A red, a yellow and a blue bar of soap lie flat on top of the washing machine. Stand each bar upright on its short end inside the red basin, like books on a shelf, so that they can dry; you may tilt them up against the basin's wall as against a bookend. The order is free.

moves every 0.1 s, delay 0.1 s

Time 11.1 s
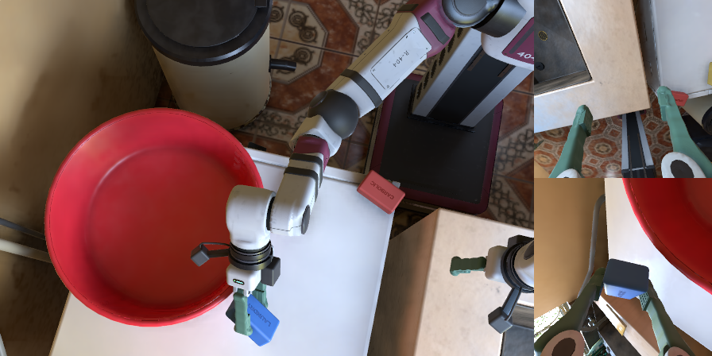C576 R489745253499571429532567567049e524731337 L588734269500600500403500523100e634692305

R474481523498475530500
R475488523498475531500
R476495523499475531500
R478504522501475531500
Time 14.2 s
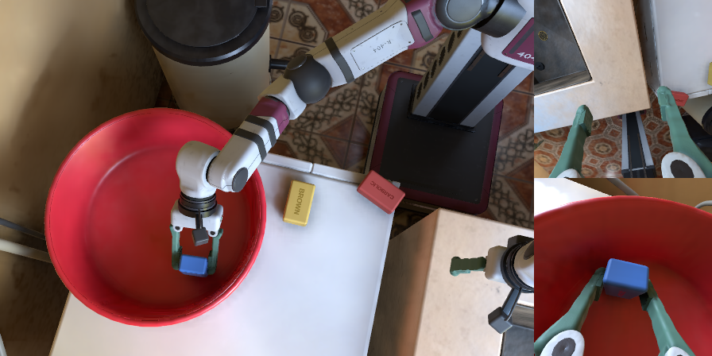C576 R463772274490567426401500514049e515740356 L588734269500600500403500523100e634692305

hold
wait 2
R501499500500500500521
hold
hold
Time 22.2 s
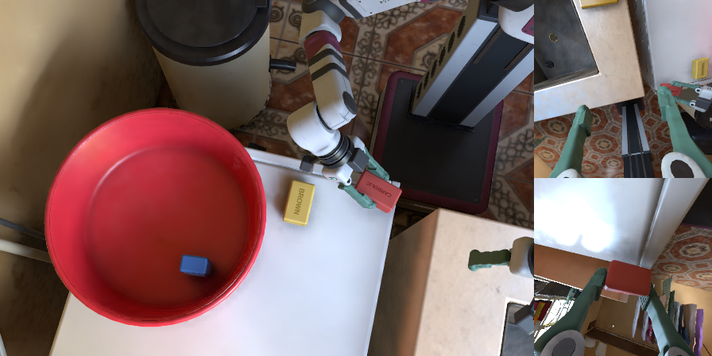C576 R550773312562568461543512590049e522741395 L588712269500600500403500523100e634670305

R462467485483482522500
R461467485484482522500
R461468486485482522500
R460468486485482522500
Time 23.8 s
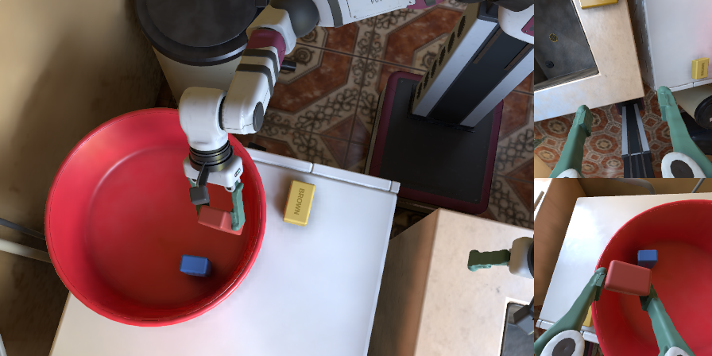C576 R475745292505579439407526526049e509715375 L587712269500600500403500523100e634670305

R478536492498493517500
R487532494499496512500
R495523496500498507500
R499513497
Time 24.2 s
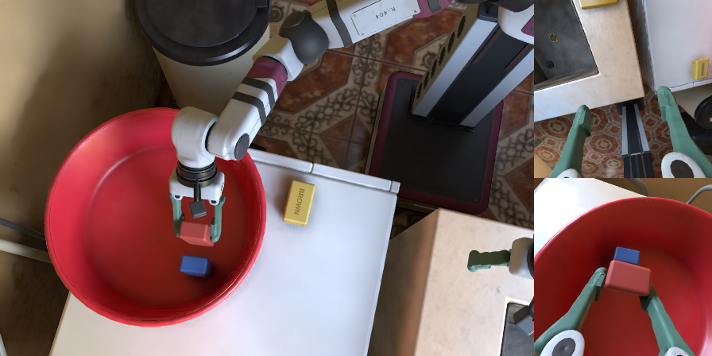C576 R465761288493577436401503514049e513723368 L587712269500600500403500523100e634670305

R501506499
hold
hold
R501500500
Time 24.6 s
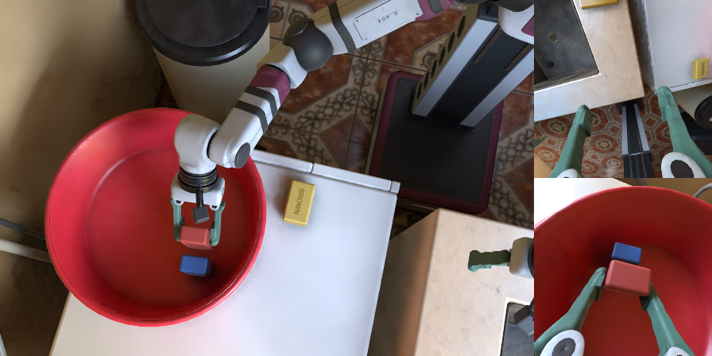C576 R465764288491577436401500514049e515725366 L588712269500600500403500523100e634670305

hold
hold
R500503499
R500507498
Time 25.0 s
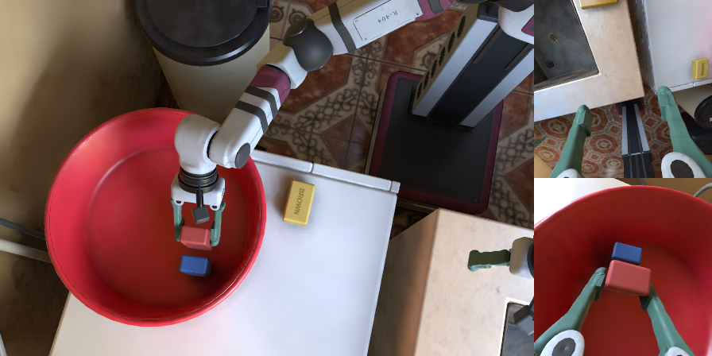C576 R465765287491577436401500514049e515725366 L588712269500600500403500523100e634670305

R500510497
R500513496
R500513497
R500510499500500501500
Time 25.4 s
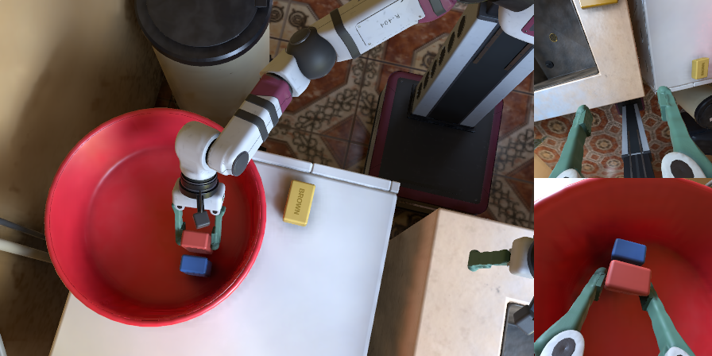C576 R464769286492577436401501514049e516726362 L588712269500600500403500523100e634670305

R500506500
R501503500
R501501500
hold
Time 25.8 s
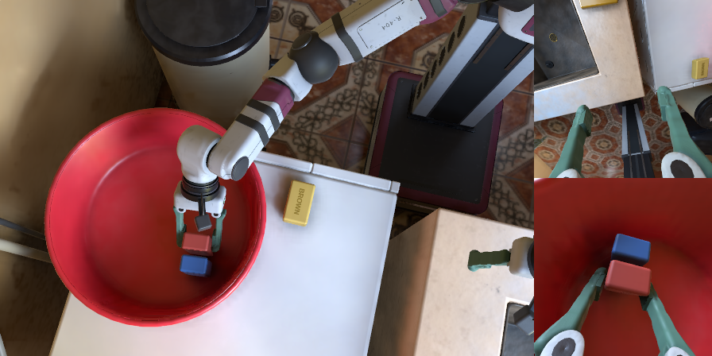C576 R464773286491577436401500514049e517727361 L588712269500600500403500523100e634670305

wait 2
R500499501500500500521
hold
R500499500
hold
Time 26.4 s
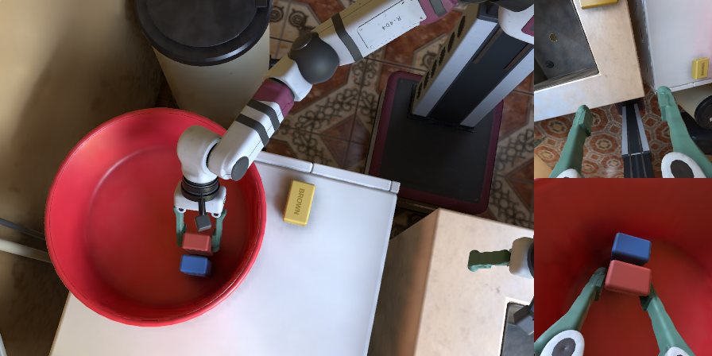C576 R464773286491577436401500514051e517727361 L588712269500600500403500523100e634670305

hold
hold
hold
hold
hold
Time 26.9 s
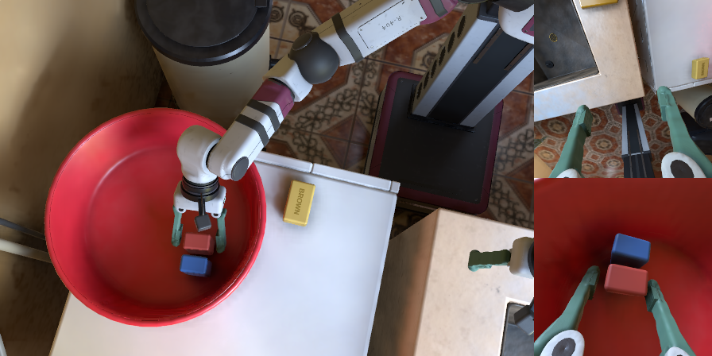C576 R464773286491577436401500514070e517727360 L588712269500600500403500523100e634670305

R500494501
R500486502
R501475503500498502500
R504464504500496504510
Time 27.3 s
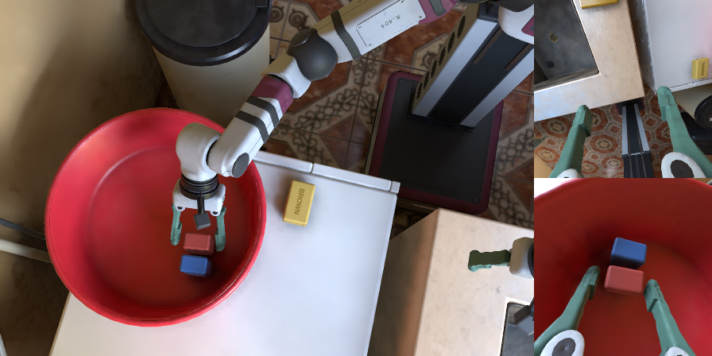C576 R464769286491577436401499513070e517726362 L588712269500600500403500523100e634670305

R511458505500494507500
R518456504501492510500
R525460503502491512500
R531467503501491513500
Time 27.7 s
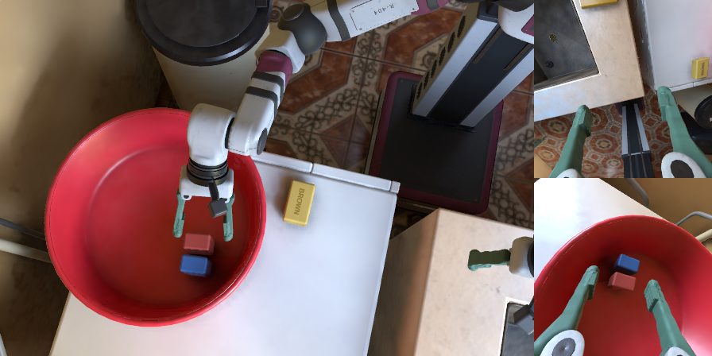C576 R470750288487576436401486504076e512723372 L588712269500600500403500523100e634670305

R537477504500492513500
R542487506498493512500
R546498509495494509500
R549506512493495506500
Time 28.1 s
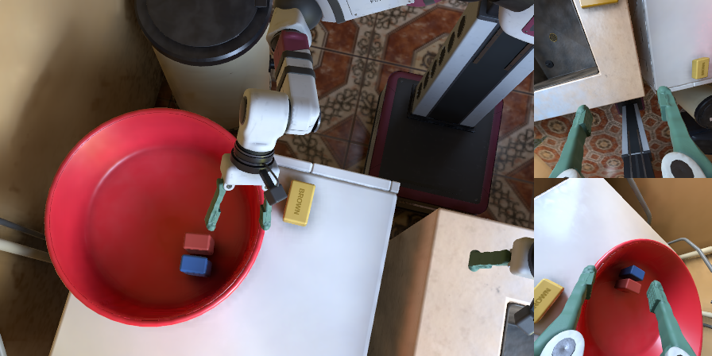C576 R487742291479572433406467493080e511723383 L588712269500600500403500523100e634670305

R550512516492497503500
R549517519491500498500
R542525522490506490500
R532532526490513483500
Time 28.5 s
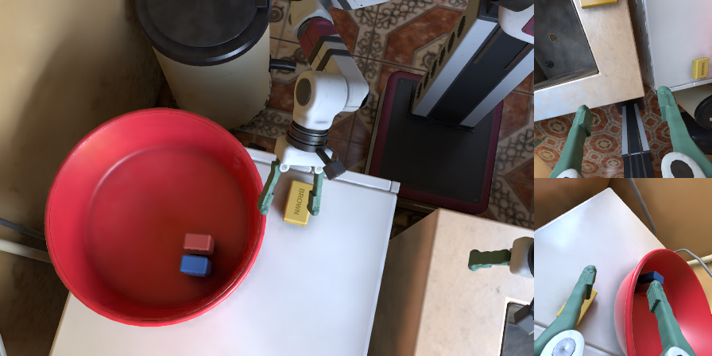C576 R509748298479562425406465497080e517734396 L588712269500600500403500523100e634670305

R521534531491518480500
R512533534492519481500
R505529532494516486500
R501523526496512491500
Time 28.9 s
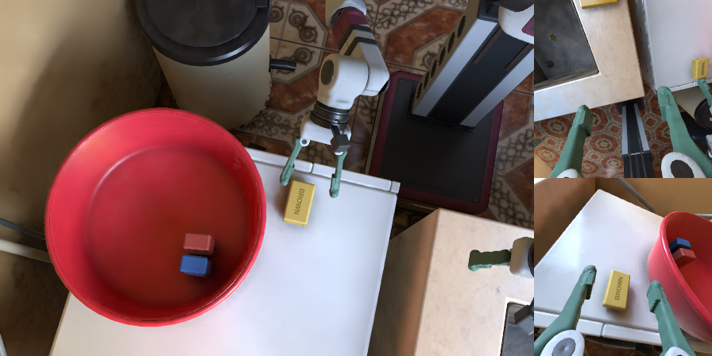C576 R517762312476558422404493525080e535749411 L588712269500600500403500523100e634670305

R499517513498507496500
R499512502499503499500
R499506498
hold
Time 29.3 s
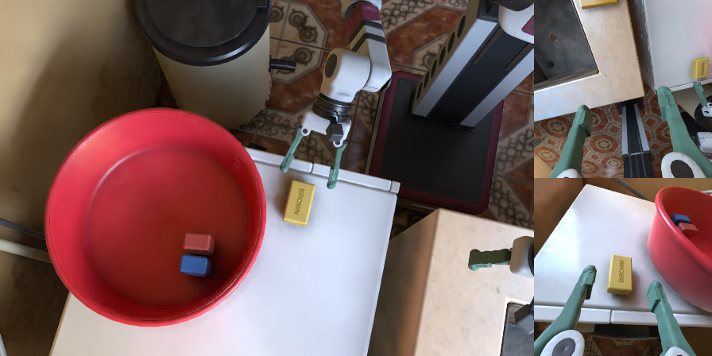C576 R516769317472557423406500535080e545753418 L588712269500600500403500523100e634670305

R500500500
hold
R500500500
R499504497
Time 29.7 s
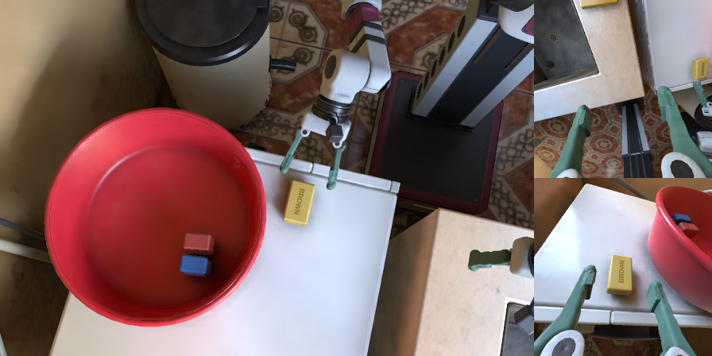C576 R516769317472557423406500534080e546753417 L588712269500600500403500523100e634670305

R498509493
R496516488500499500500
R494521485
R494521485
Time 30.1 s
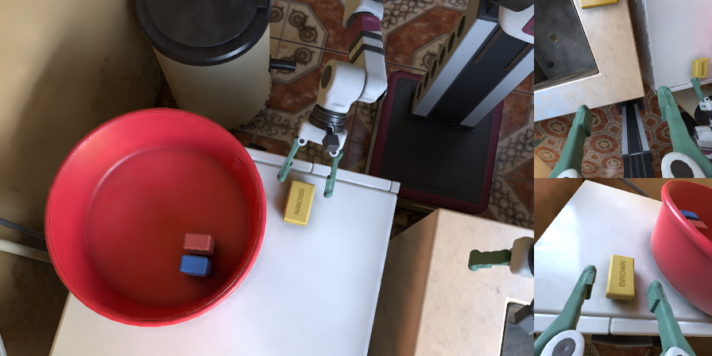C576 R515775313472557423406500534080e547756414 L588712269500600500403500523100e634670305

R496518487500500500460
R497513491500500500460
R499507495500500500460
R500502498
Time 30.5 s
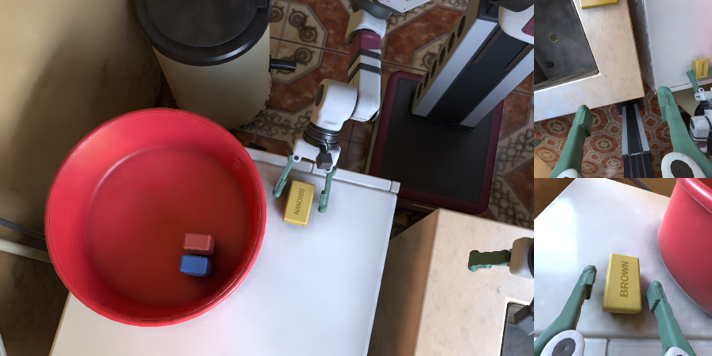C576 R513782308473557423406500533080e550759407 L588712269500600500403500523100e634670305

hold
R500500501500500500465
hold
R500500500
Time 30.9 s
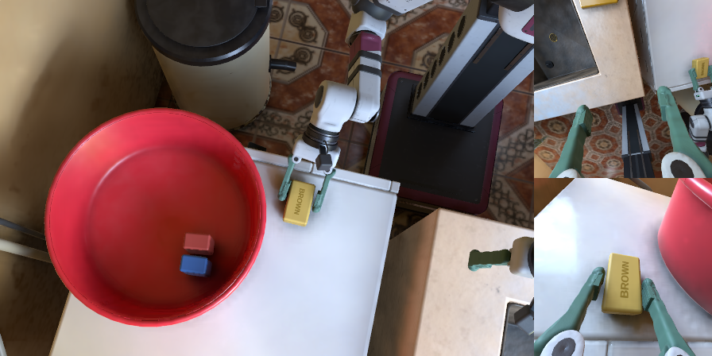C576 R513782308473557423406500533052e551760407 L588712269500600500403500523100e634670305

hold
hold
hold
hold
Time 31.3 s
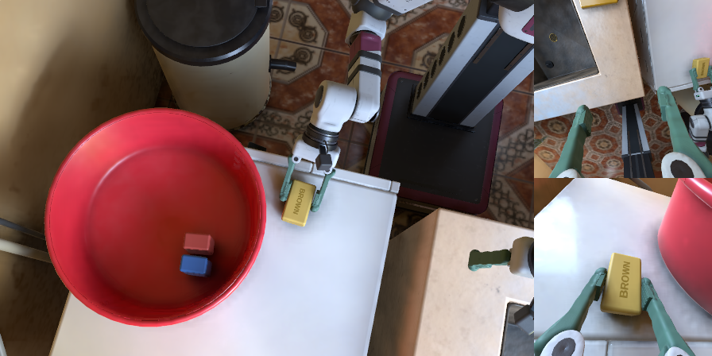C576 R513782308472557423406500534049e551760407 L588712269500600500403500523100e634670305

hold
hold
R500501500
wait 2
R499494499
R499485498499499499500
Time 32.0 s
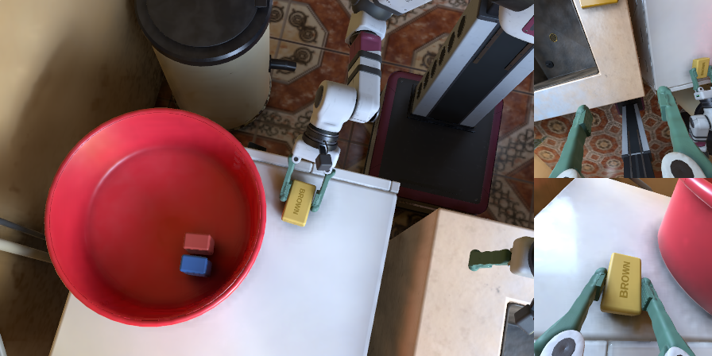C576 R513782308473557423406500534049e551760407 L588712269500600500403500523100e634670305

R499471494498498498500
R499459491497497498500
R499452486496497495500
R499448482495497492500
